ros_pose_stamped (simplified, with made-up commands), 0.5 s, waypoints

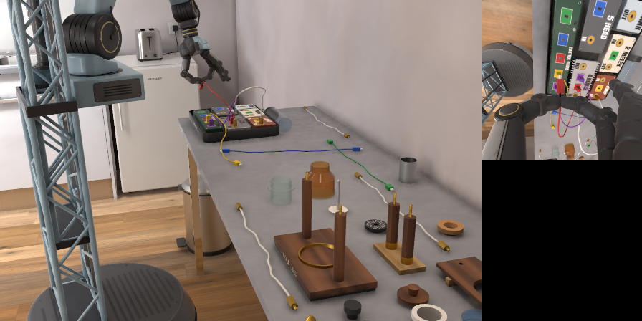R 504 245 201, 12 -20 -97, 98 -12 14, 0, tips 0 -12 158, 30 94 176, 0 6 160, -30 95 176. Base. Camera -250 -1659 599, 41 85 -33, 90 -44 -3
pose: {position: {x: 0.5043, y: 0.2453, z: 0.2015}, orientation: {x: 0.747, y: 0.654, z: -0.021, w: 0.114}}
gripper: {position: 0.0000}
thumb: {thumb_x: 0.0000, thumb_y: -0.0121, thumb_z: 0.1582}
index: {index_x: 0.0303, index_y: 0.0945, index_z: 0.1761}
middle: {middle_x: 0.0000, middle_y: 0.0060, middle_z: 0.1603}
ring: {ring_x: -0.0303, ring_y: 0.0946, ring_z: 0.1761}
base: {forward: 0.0000, left: 0.0000, turn_left: 0.000}

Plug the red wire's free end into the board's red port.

pose: {position: {x: 0.5153, y: 0.2678, z: 0.1415}, orientation: {x: 0.736, y: 0.608, z: -0.162, w: 0.249}}
thumb: {thumb_x: 0.0000, thumb_y: -0.0050, thumb_z: 0.1540}
index: {index_x: 0.0303, index_y: 0.0941, index_z: 0.1759}
middle: {middle_x: 0.0000, middle_y: -0.0059, middle_z: 0.1533}
base: {forward: 0.0000, left: 0.0000, turn_left: 0.001}
